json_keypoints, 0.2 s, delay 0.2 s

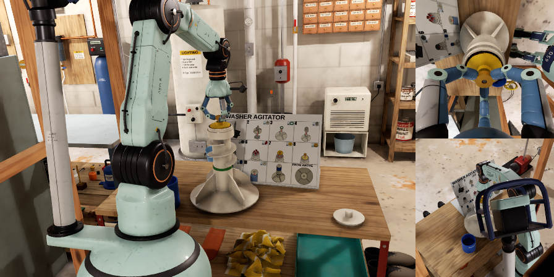R 422 -87 1041, 0 2 -100, -87 49 1, 25, tips 0 -21 132, 17 9 132, -18 9 132. Base. Camera -771 -386 1409, 90 26 -33, 26 -96 -7
{"arm": {"points": [421.5, -89.2, 1160.5, 440.9, -97.9, 1040.3, 402.1, -75.8, 1040.8], "thumb": [0.0, -21.3, 131.7], "index": [17.3, 9.4, 132.2], "middle": [-17.5, 9.2, 132.3]}, "base": [0.0, 0.0, 0.000]}

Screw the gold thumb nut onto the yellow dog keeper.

{"arm": {"points": [422.2, -88.9, 1158.4, 431.7, -98.6, 1038.3, 414.6, -74.8, 1038.6], "thumb": [0.0, -17.4, 130.0], "index": [11.8, 4.9, 129.2], "middle": [-10.6, 5.7, 128.3]}}
